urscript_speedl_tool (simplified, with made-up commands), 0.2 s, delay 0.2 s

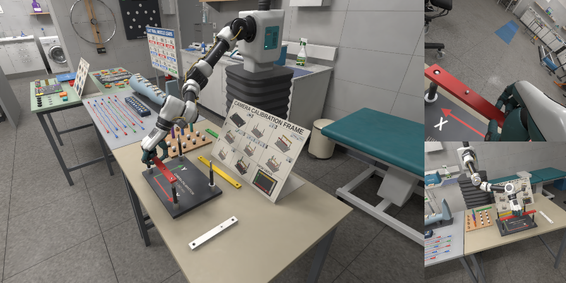R -230 517 713, 1 100 -1, -81 0 -59, 10, tips 17 29 107, 18 63 108, 6 44 64, -10 41 58, -20 38 54. Base. Camera 1466, -2 52 86, 100 4 0

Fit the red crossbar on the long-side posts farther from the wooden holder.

speedl(in_tool([-0.002, 0.000, 0.059, 0.00, 0.00, 0.00]), a=5)
rq_move(255)
set_thumb([0.000, 0.000, 0.000])
set_index([0.000, 0.000, 0.000])
set_middle([0.000, 0.000, 0.000])
set_ring([0.000, 0.000, 0.000])
set_little([0.000, 0.000, 0.000])
set_base([0.000, 0.000, 0.00])
